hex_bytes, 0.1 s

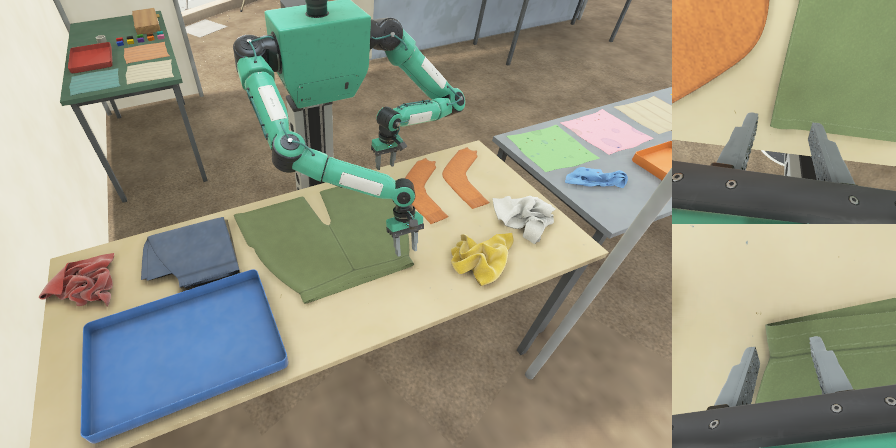R 212 1030 883, 11 95 -29, -94 0 -35, 50. L 176 1005 1308, -1 100 1, -94 0 -35, 50. Base. Camera 1870, -1 72 70, 100 2 0

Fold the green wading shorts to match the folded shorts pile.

7FB8008148008008008BA7FA8018258008008008BA800800800
